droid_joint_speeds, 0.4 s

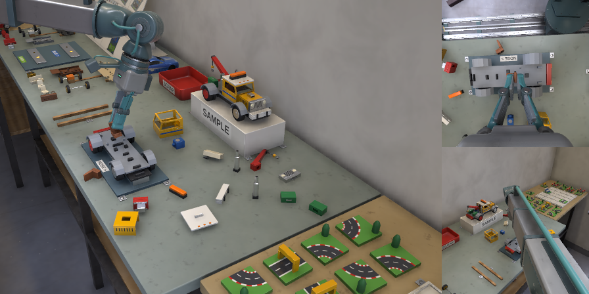R joints 36 84 170 162 -15 -101 138, 596 -477 103, -39 -4 -92, -9 100 -1, 5. Torso joints 708. Base. Camera 386 -1425 620, 39 76 -53, 89 -45 1

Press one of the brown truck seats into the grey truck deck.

[0.00, -0.05, 0.012, 0.012, -0.07, -0.03, -0.01, 1.00, 0.000, 0.000, 0.000, 0.000]
